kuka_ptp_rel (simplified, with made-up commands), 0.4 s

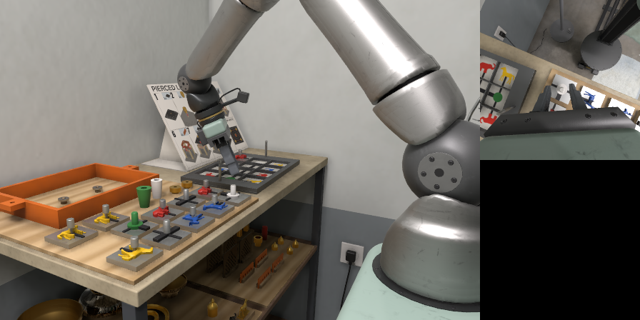R joints 13 35 -8 94 -15 68 -41, 485 -220 93, -36 -20 -91, -48 88 0, 36. Torso joints 477. Base. Camera 52 559 328, 46 -86 -24, -88 -47 1

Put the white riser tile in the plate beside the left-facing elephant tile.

PTP_REL {A1 -0.24, A2 0.54, A3 -0.05, A4 0.74, A5 -0.07, A6 -1.31, A7 0.87}
